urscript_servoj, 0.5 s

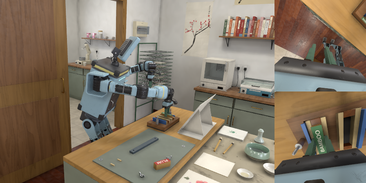R joints 104 0 -95 60 88 -83 81, 554 23 74, 0 0 -100, -35 -94 0, 28. L joints 122 71 -85 131 105 -101 62, 341 307 241, 0 0 -100, 1 -100 0, 30. Torso joints 464. Base. Camera 717 -1746 742, -23 94 -26, 97 25 4
servoj([1.8196, 0.0067, -1.6667, 1.0444, 1.5384, -1.4458, 1.4062]) # right
rq_move(189) # right
servoj([2.1347, 1.2436, -1.4789, 2.2932, 1.8358, -1.7548, 1.0855]) # left
rq_move(185) # left
set_torso([0.464])
set_base([0.000, 0.000, 0.0000])

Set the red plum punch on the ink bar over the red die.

servoj([1.8207, 0.0076, -1.6660, 1.0465, 1.5384, -1.4468, 1.4074]) # right
rq_move(154) # right
set_base([0.000, 0.000, 0.0001])
